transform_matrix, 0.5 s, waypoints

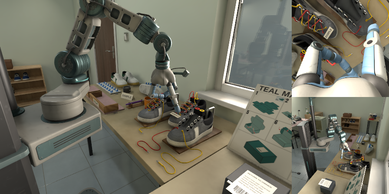R 407 -236 172, 17 2 -99, -88 46 -14, 0, tips 0 -7 127, 107 0 152, 0 8 128, -107 0 152. Base. Camera -229 -583 456, 77 54 -35, 58 -82 0
matrix: -0.448 -0.878 0.170 0.407 -0.889 0.457 0.020 -0.236 -0.095 -0.142 -0.985 0.172; gripper: 0.000; thumb: 0.000 -0.007 0.127; index: 0.107 0.000 0.152; middle: 0.000 0.008 0.128; ring: -0.107 0.000 0.152
base: 0.000 0.000 0.000

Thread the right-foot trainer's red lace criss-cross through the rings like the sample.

matrix: -0.588 -0.808 0.035 0.266 -0.808 0.589 0.011 -0.284 -0.029 -0.022 -0.999 0.178; thumb: 0.000 0.000 0.121; index: 0.111 0.000 0.149; middle: 0.000 -0.003 0.117; ring: -0.111 0.000 0.148
